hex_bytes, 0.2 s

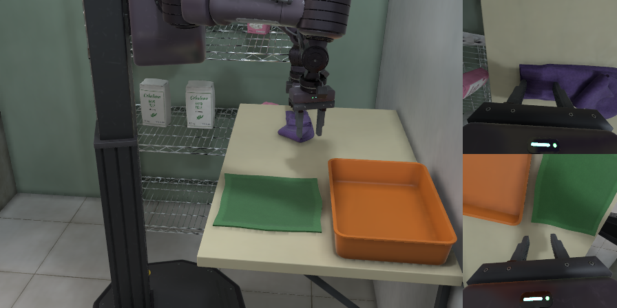R 208 598 1309, 0 100 0, -98 0 -20, 44. L 235 734 1769, 0 100 0, -6 0 -100, 54. Base. Camera 1531, 0 45 89, 100 0 0

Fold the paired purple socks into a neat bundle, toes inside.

7FE7FB8028008008009A080281B80280B7FF7F6998800800800
